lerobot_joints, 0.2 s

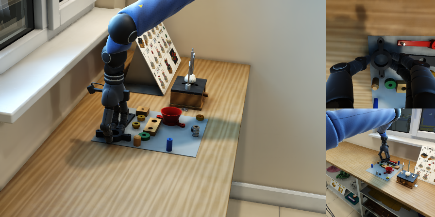R joints 98 -3 -125 66 -60 21 -113, 888 125 25, 0 0 -100, 8 -100 0, 49, tips 0 -36 176, 15 35 178, -15 36 178. Torso joints 641. Base. Camera 261 1483 814, 29 -86 -42, -94 -35 6
{"j1.pos": 98.2, "j2.pos": -2.6, "j3.pos": -125.1, "j4.pos": 65.7, "j5.pos": -59.8, "j6.pos": 21.5, "j7.pos": -112.9, "grip.pos": 32, "thumb_x.pos": 0.0, "thumb_y.pos": -36.2, "thumb_z.pos": 176.3, "index_x.pos": 15.2, "index_y.pos": 35.1, "index_z.pos": 177.7, "middle_x.pos": -15.2, "middle_y.pos": 35.9, "middle_z.pos": 177.8, "t1.pos": 641.1, "forward.pos": 0.0, "left.pos": 0.0, "turn_left.pos": 0.0}

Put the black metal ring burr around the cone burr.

{"j1.pos": 98.2, "j2.pos": -2.6, "j3.pos": -125.0, "j4.pos": 65.7, "j5.pos": -59.8, "j6.pos": 21.5, "j7.pos": -112.8, "grip.pos": 22, "thumb_x.pos": 0.0, "thumb_y.pos": -21.7, "thumb_z.pos": 172.3, "index_x.pos": 15.2, "index_y.pos": 23.8, "index_z.pos": 175.5, "middle_x.pos": -15.2, "middle_y.pos": 23.1, "middle_z.pos": 175.0, "t1.pos": 641.2, "forward.pos": 0.0, "left.pos": 0.0, "turn_left.pos": 0.0}
